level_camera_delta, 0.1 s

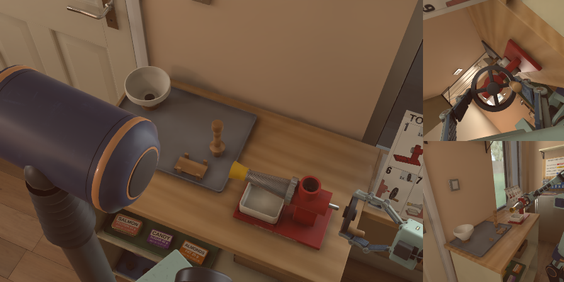R 346 1207 603, -80 14 58, -19 87 -46, 107. Base. Camera 1346, 0 83 56, 100 0 0

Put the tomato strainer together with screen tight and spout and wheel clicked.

R497499503500500500490 B500500500
